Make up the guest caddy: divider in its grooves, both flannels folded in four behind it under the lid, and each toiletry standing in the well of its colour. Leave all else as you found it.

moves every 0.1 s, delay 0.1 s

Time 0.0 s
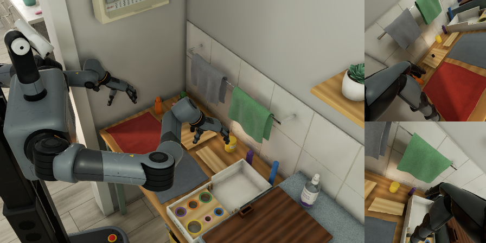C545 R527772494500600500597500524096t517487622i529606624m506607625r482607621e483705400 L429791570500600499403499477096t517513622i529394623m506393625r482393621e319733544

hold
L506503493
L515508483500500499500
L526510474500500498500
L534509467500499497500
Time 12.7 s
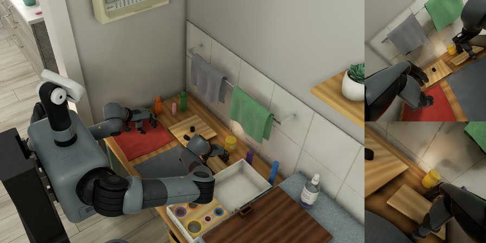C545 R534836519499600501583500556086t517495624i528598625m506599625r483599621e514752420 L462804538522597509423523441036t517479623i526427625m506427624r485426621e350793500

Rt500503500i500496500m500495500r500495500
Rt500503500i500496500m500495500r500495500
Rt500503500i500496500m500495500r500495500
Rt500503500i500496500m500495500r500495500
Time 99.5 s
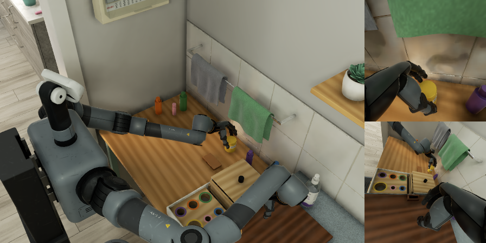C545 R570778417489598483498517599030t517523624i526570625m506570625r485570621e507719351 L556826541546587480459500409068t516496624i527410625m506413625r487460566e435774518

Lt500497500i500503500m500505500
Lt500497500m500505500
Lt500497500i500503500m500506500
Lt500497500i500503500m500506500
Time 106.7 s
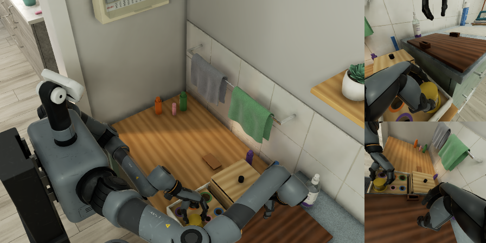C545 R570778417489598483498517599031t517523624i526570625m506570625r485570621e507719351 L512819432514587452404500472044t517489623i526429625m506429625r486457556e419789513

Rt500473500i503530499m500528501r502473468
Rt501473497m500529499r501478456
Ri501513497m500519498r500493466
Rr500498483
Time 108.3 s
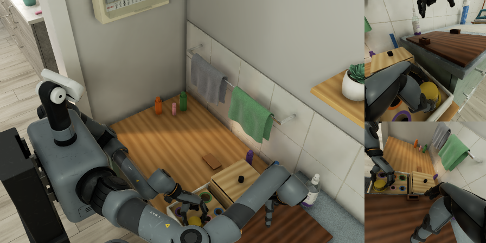C545 R570777417490598483498517599096t517487622i529605624m506607625r487541567e507719351 L512824432515586452404501472045t517490624i526428625m506428624r486457556e417790512

Lt500502500i500498500m500498500
Lt500503500i500496500m500496500
Lt500508500i501487500m500487500r500502504
Li501486500m500485500r500503506
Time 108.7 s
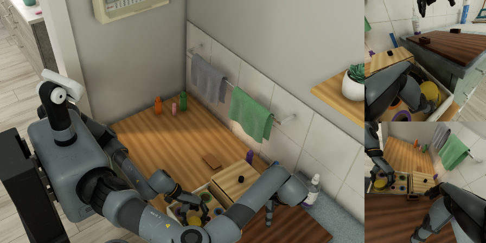C545 R570778417489598483498517599096t517487622i529605624m506607625r487541567e507719351 L512824432514587452404500472051t517493623i526425625m506426624r486457556e417790512

Lt500503500m500489500r500502508
Rt500505502i500499501m500499500 L500499500t500498500
R500501508501503500500t500513502i499493501m500494500 L499489500t500497500r500500504
R501502518502506501500t500511502i499489501m500488500 L499476501501500500500e507494505
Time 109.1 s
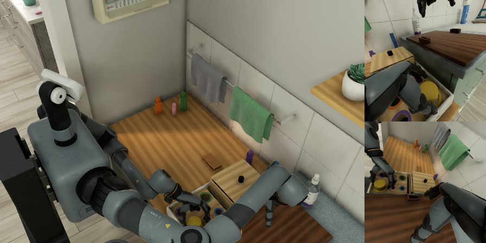C545 R570778417489598483498517599096t517488622i529605624m506606625r487541567e507719351 L512824432514587452404500472070t517498624i527411625m506411625r487460564e417790512

R501503531502511501500t500511500i499487500m500488500 L495474513502496503500e504494509
R502504542503515501500i499489500m500488500 L489480530504490506500t500499500r500500501e496496513
R502505549504517501500i499490500m500488500 L485486540505487508500e491498514
R502505551505518501500t500505499i500496500m500494500 L484490544505486509500e490498513
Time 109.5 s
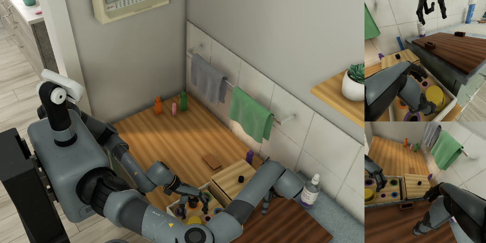C545 R571779429485598488513514598071t517503625i527589625m506592625r487541567e509721355 L510815438514589456406497465069t517496624i527411625m506411625r487460566e417788516

R502506551505518501500i500496500m500495500 L484492545506485509500e490498512
R502507549505519501500t500505500m500497500 L483492546506485509500e491498512
R502509544505519501500t500504500 L484492546506486509500e491498512
R501509541505518501500t499500500 L485493548506486510500e491497511
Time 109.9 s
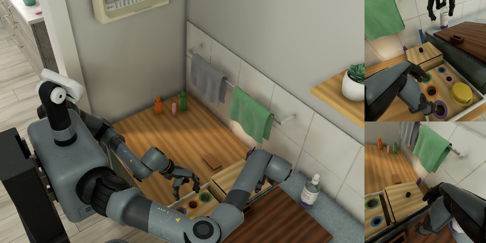C545 R571782451481598499539509592060t517508624i527583625m506584625r487541567e514726362 L503811458511593466417489445068t517496624i527411625m506411625r487460567e413787522

R501511537505518501500t500505500i500497500m500496500r500500499 L486494550506486509500e490495512
R502513534505519501500t500502500i500500499m500499500r500499500 L487495552506487508500e489494514
R502513530505519501500i500501500m500501500 L489496552505488508500e489494515
R502514528505519501500 L490496553504489507500e489493515
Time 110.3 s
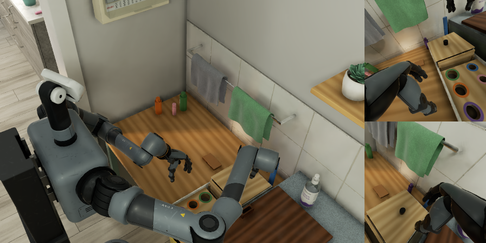C545 R572786468479597511562504579053t517511624i527581625m506581625r487540566e517730369 L496808480505597475431485429068t517496624i527411625m506411625r487460567e408786527

R501515524505519501500m500501500 L491498553504490507500
R501516521505519501500 L492499552504491506500
R501516520505519501500 L494499552504492505500
R501517519505518501500 L495499553504492505500
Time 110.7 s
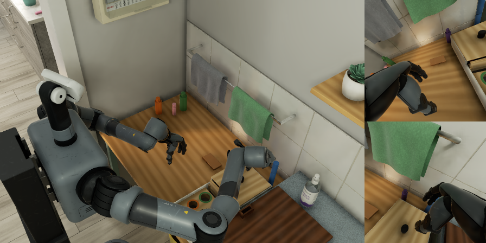C545 R572792479482596523581502558055t517511624i527583625m506583625r487540567e519736374 L492807503499598480445483419068t517496624i527411625m506411625r487460567e402783533

R501517518505518501500 L495500553503492505500e491488515
R501516518504519502500 L496500553503493505500
R501516519504519502500 L496499552503493504500
R501517519505519501500 L496499553503492504500
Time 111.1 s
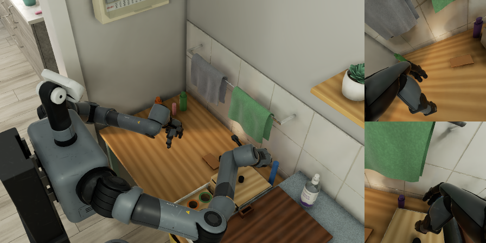C545 R573799488487593533594501534055t517511624i527583625m506583625r487540567e519745380 L490808526493599484455483412068t517496624i527411625m506411625r487460567e398778539

R501517518505518501500 L496500551503493504500
R500516519505518501500 L496500550504493504500
R500516519504518501500 L496500541503494503500e499488509
R500516520504518502500 L497500530502496502500
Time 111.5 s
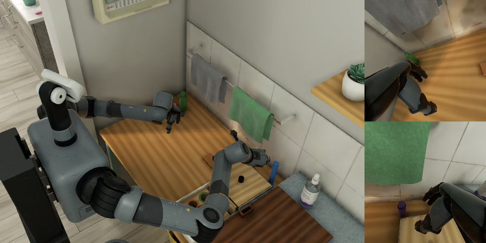C545 R574807497495590542600502507055t517511624i527583625m506583625r487540567e517754390 L488808549488599487466484407068t517496624i527411625m506411625r487460567e396774543

R500513516504515501500 L498500517501498501500
R500509511503510500500
R500506506501506500500 L500499500
L500499499501500500500
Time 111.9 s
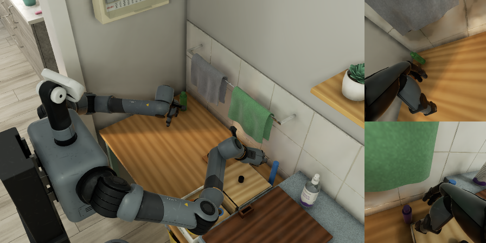C545 R574812504503588547599505485055t517511624i527583625m506583625r487540567e515761400 L487808558487598488471485406068t517496624i527411625m506411625r487460567e396771545

R500500501500501500500
hold
R500500500
hold
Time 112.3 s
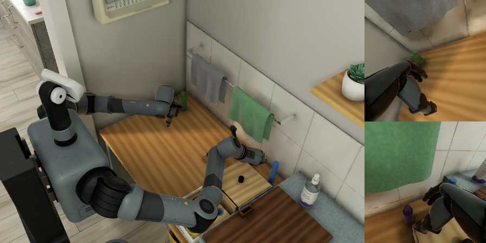C545 R574813505504588547598505483055t517511624i527583625m506583625r487540567e514761401 L487808557487599489471486406068t517496624i527411625m506411625r487460567e396771545

R500500500
R501503506
R502507515e498499516
R502510521e497499524
R503512522
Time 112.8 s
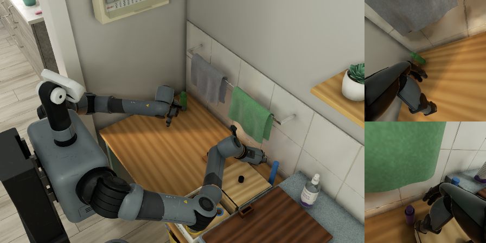C545 R575815507504588547598505483055t517511624i527583625m506583625r487540567e514761405 L487807557487599489471486406068t517496624i527411625m506411625r487460567e396771545

R503514519
R502515513
R501515508
R501515505
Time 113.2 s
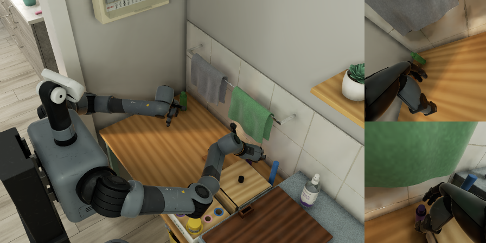C545 R576821516504588547598505483055t517511624i527583625m506583625r487540567e511762416 L487808558487599489471486406068t517496624i527411625m506411625r487460567e396771545

R501510503
hold
hold
R500500500t500501500i500499500m500499500
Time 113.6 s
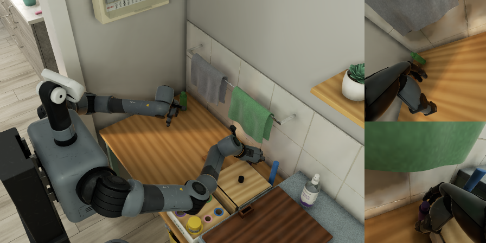C545 R576825517504588547598505483055t517511624i527583625m506583625r487540567e509763419 L487808557487599489471486406068t517496624i527411625m506411625r487460567e396771545

Rt500505500i500496500m500495500
Ri500496500m500495500
Rt500504500i500495500m500495500
Rt500504500i500495500m500495500
Rt500504500i499495500m500495500
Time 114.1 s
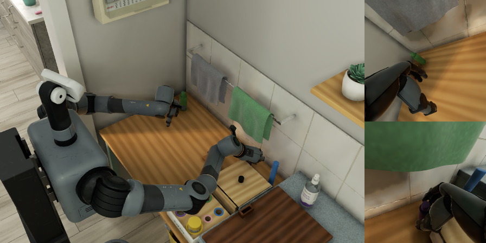C545 R576825517504588547598505483046t517515624i526579625m506578625r487540567e509763420 L487808557487599489471486406068t517496624i527411625m506411625r487460567e396771545

Rt500504500i499494500m500495500
Rt500504500i499494500m500494500
Rt500504500i499494500m500494500
Rt500504500i499494500m500494500
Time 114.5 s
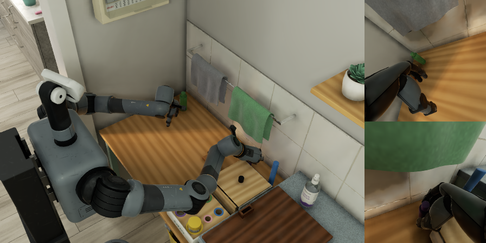C545 R576825517504588547598505483035t517520624i526571625m506571625r487540567e509763420 L487808557487599489471486406068t517496624i527411625m506411625r487460567e396771545

Rt500505500i499494500m500494500
Rt499502500i499494500m500497500
Rt499500499i499493499m500500499
Rt500507499i500497499m500496499r500501499
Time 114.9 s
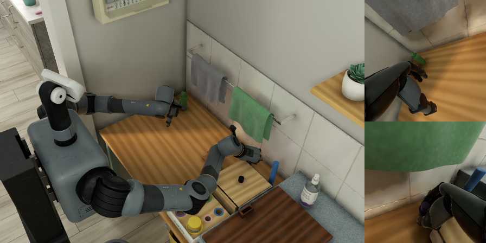C545 R576825517504588547598505483026t517523624i525565625m506566625r487540567e509763419 L487808557487599489471486406068t517496624i527411625m506411625r487460567e396771545

Rt501515497i500496498m500493498r500500497
Rt502516497i500496498m500493498
Rt502514497i500494498r500500497
R496492501m500493497r500500497
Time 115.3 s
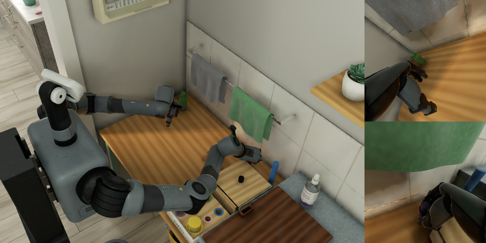C545 R576825517504588547598505483024t517524624i525564625m506565625r487540565e509763419 L487808557487599489471486406068t517496624i527411625m506411625r487460567e396771545

R491480503r500500497
R480472507t501513497r500500497
R466471512t501514497r500500497e506494492
R458471512500498500500t501516496i499493498m500492497
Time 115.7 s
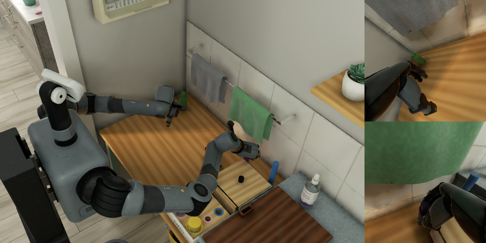C545 R572818519504588547598505483024t517524624i525564625m506565625r487540561e510762417 L487808557487599489471486406068t517496624i527411625m506411625r487460567e396771545

R456470509500496500500t501518496i499492498m500491497r500501498
R464474498500491501500m500491496r500501498
R475480484500485501500
R484485474500482501500r500501499e510491457
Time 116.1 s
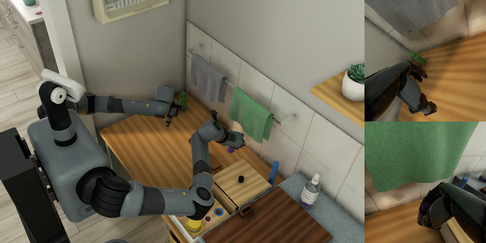C545 R554806522501588548599504490024t517524624i525564625m506565625r487541558e513761411 L487808558487599489471485406068t517496624i527411625m506411625r487460567e396771545

R490489470500481500500e509488455
R493490471500481500500
R494492472500481501500 L500500500
R493491472500481501500
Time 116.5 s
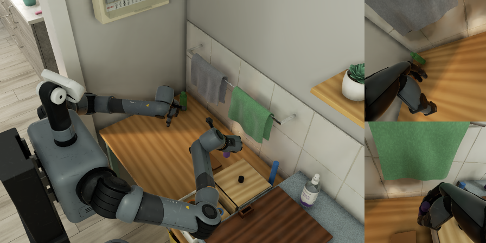C545 R548800509489588546599504516024t517524624i525564625m506565625r487542557e516757392 L487808557487599489471486406068t517496624i527411625m506411625r487460567e396771545

R491493470500481501500
R489493470500481500500
R487495470500481500500
R483496470499481501500e496473469
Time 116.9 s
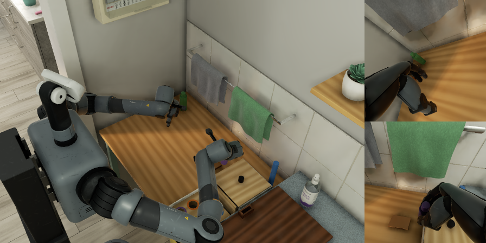C545 R544797497476588541590504543024t517524624i525564625m506565625r487542557e516750376 L487808557487599489471486406068t517496624i527411625m506411625r487460567e396771545

R480498470499481501500e495471472
R477501471500481501500
R473503470500481501500
R469504470500481500500
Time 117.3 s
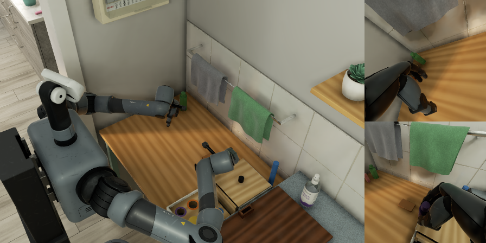C545 R536796484466588533575504567024t517524624i525564625m506565625r487542557e514739363 L487808557487599489471486406068t517496624i527411625m506411625r487460567e396771545

R466506470500481500500
R463508470500481501500
R461508470499481501500
R462508470499481501500
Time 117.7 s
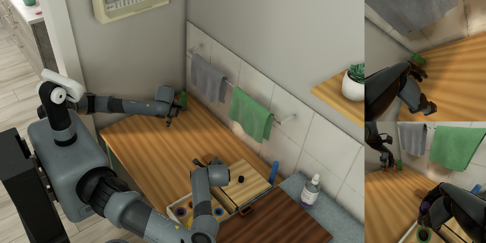C545 R521799470458588522553504585024t517524624i525564625m506565625r487542557e509730354 L487808557487599489471485406068t517496624i527411625m506411625r487460567e396771545

R461508470500481501500
R463509471500482501500
R465510472499483501500
R477512477500487501500t503517495m500490496r500501499
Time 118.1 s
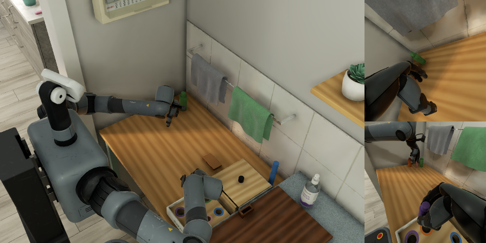C545 R504803456454588510529504596024t517524624i525564625m506565625r487542557e504724348 L487808557487599489471486406068t517496624i527411625m506411625r487460567e396771545

R490516482500493500500
R498514488
R501507495499499501500
R501502499t501514497i499493498m500492497
